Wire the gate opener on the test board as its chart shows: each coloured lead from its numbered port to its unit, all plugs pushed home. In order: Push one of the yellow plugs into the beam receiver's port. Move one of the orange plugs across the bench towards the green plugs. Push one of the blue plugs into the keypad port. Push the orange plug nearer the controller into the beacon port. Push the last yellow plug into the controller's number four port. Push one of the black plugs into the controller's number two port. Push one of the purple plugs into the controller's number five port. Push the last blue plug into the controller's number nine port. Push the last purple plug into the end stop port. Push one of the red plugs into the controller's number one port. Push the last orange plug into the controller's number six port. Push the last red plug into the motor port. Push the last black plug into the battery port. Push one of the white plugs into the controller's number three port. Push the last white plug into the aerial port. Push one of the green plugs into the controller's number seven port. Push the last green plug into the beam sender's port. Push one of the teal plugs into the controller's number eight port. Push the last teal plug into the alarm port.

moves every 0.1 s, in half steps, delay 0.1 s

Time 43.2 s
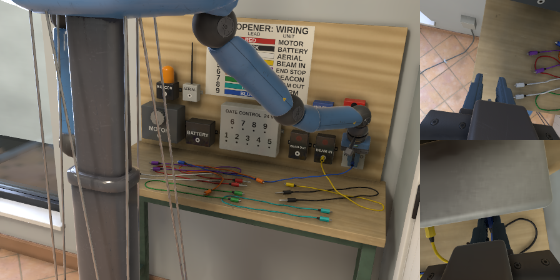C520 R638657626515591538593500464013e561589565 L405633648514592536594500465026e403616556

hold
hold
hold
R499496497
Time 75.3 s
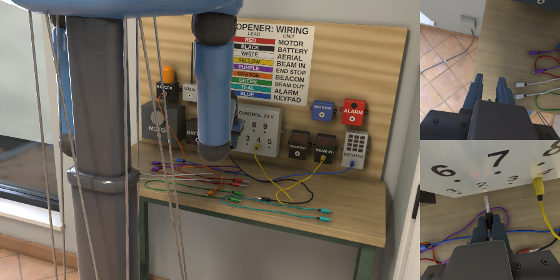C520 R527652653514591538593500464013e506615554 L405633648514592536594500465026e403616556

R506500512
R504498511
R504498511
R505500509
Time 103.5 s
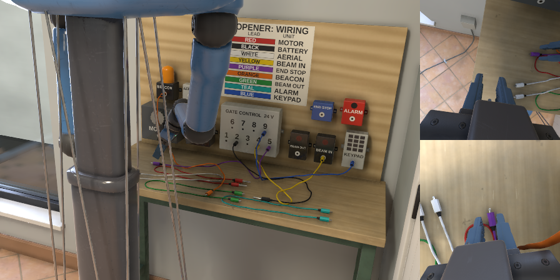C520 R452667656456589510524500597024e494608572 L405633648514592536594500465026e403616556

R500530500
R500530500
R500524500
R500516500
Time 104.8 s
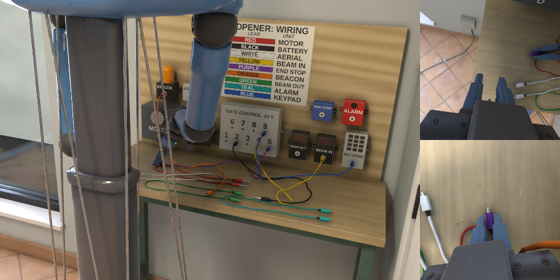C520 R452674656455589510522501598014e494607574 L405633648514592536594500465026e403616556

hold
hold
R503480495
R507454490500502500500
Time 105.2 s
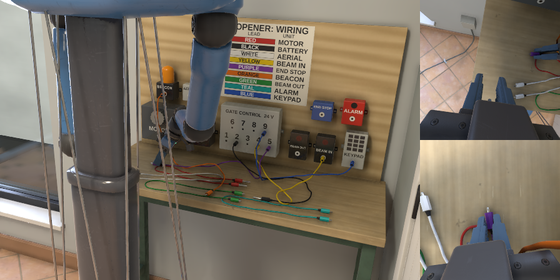C520 R452672656456589510522500598013e494608573 L405633648514592536594500465026e403616556

R511432485500508500500
R518418480500516500500
R531408473500520500500
R542404469500522500500
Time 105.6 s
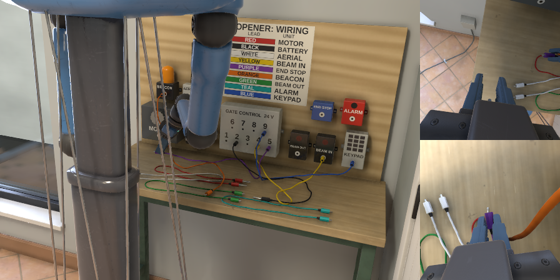C520 R456655652457589515532500595013e497611565 L405633648514592536594500465026e403616556

R552406465499526502500
R561412465499528502500
R569422462498528499500
R576430461498530499500
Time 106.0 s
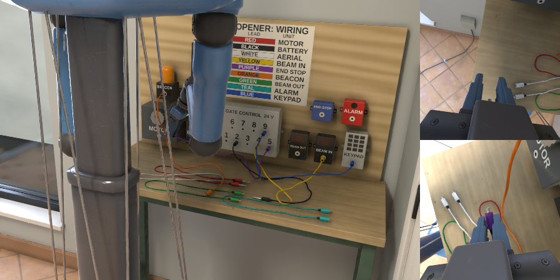C520 R469636644461589524551500586013e500614556 L405633648514592536594500465026e403616556

R583436460500532500500
R589440458500532500500
R593446458498532499500
R597452460500534500500
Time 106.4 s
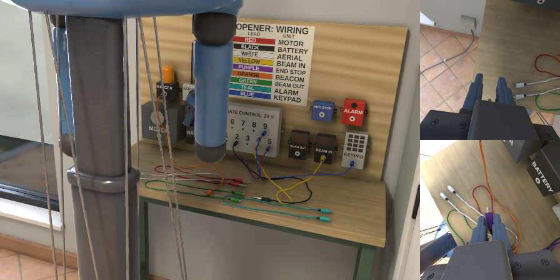C520 R489622635467589533570500571013e504616550 L405633648514592536594500465026e403616556

R600458463506536501500
R601462464513538502500
R604464463513540502500
R606466464513540500500
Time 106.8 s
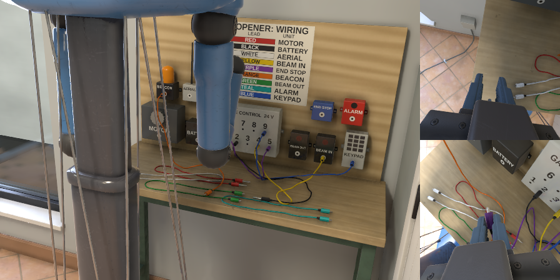C520 R511613627477585547587497549013e506617542 L405633648514592536594500465026e403616556

R609470466512538499500
R613472468510538498500
R614476470508538497500
R614480470508538497500
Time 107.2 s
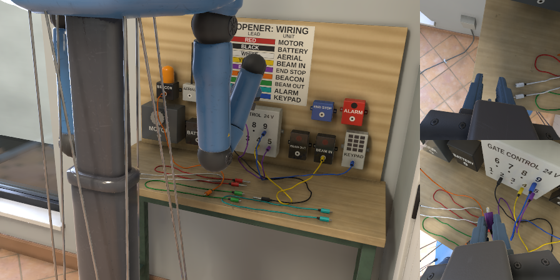C520 R535607619492581559597493522013e507617539 L405633648514592536594500465026e403616556

R615482473505536498500
R617484474503534499500
R618488477498534499500
R620492482496532500500
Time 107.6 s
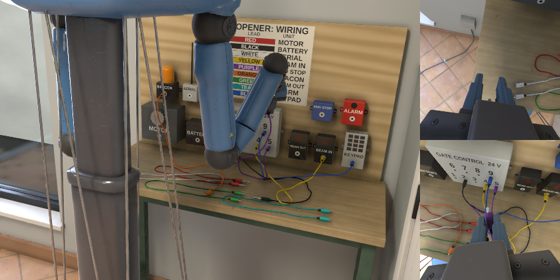C520 R559604613508579560600493496013e514616543 L405633648514592536594500465026e403616556

R620496486494530504500
R618502494490526506500
R614510508487524509500
R606516524484522510500
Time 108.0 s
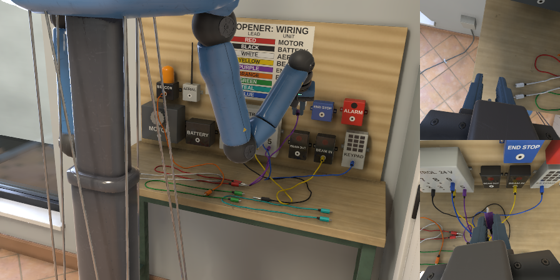C520 R585604612515584552597497477013e529612550 L405633648514592536594500465026e403616556

R591520546487520509500
R573524566490518506500
R551524569496512503500
R533522565500506500500
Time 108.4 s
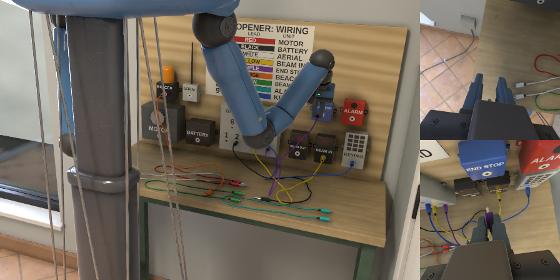C520 R601610625515588544594501465013e540605560 L405633648514592536594500465026e403616556

R523520553501504498500
R517518539
R509510522
hold
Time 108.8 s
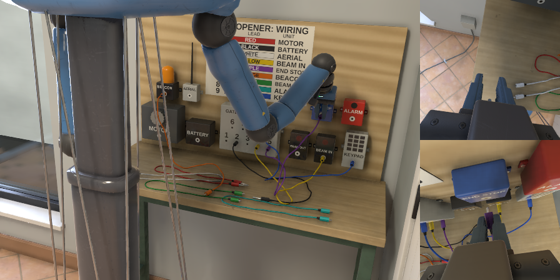C520 R605613633517588544593500464013e541602564 L405633648514592536594500465026e403616556

hold
hold
hold
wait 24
R502500505
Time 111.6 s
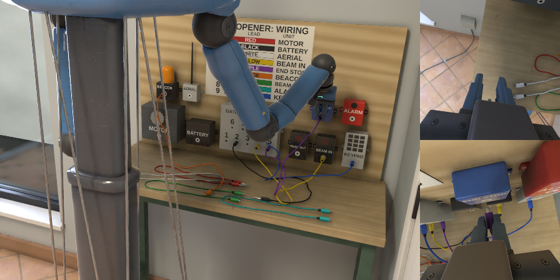C520 R605613633517588544593500464013e541602564 L405633648514592536594500465026e403616556

R504500511501500498500
R506498512
R504498511
R504498511
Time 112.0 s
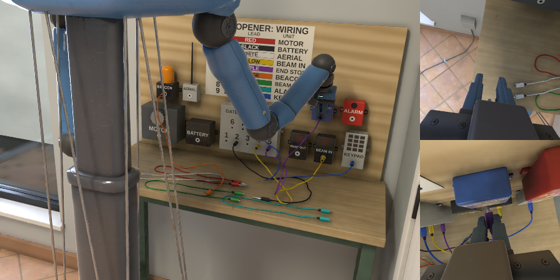C520 R606614636517588544593500464013e542602566 L405633648514592536594500465026e403616556

R504498511
R503498512502500501500
R505498513
R506498516
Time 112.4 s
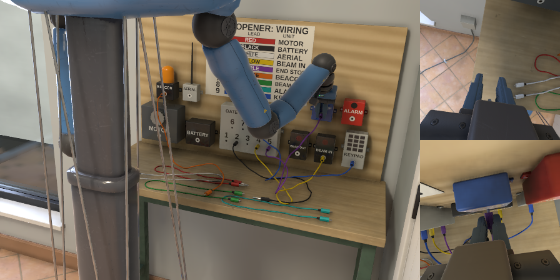C520 R606614637517588544593500464013e543600567 L405633647514592536594500465026e403616556

R507498519
R508500521
R509500522
hold
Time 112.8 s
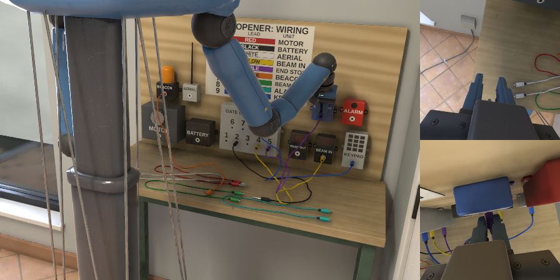C520 R607613639517589543593501463013e544599568 L405633647514592536594500465026e403616556

hold
R503500508
R501500503
R498500499
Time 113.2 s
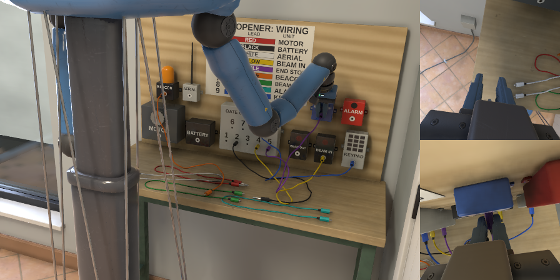C520 R607613639517588544593500463013e543600568 L405633648514592536594500465026e403616556

R497500496
R497500496
hold
hold
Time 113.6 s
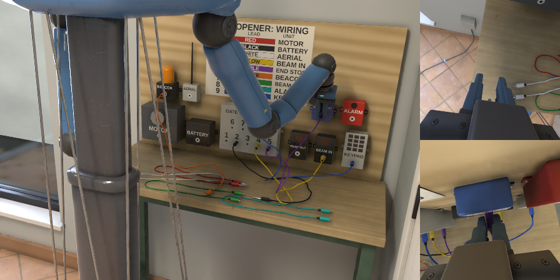C520 R607614639518587545593500463013e543601567 L405633648514592536594500465026e403616556

R498500499
R499500502500500500511
hold
hold
hold
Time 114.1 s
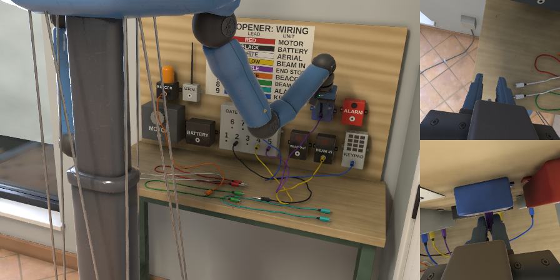C520 R607614639518587545593500463013e543601567 L405633648514592536594500465026e403616556

hold
hold
R499496497
R493482481
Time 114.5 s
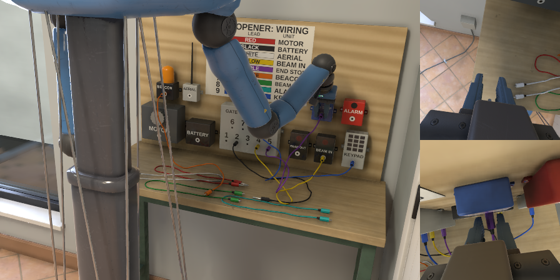C520 R607613638518587545593500463024e543601567 L405633648514592536594500465026e403616556

R486468464
R477458447497506501500
R468456432497512501500
R456464421501524498500
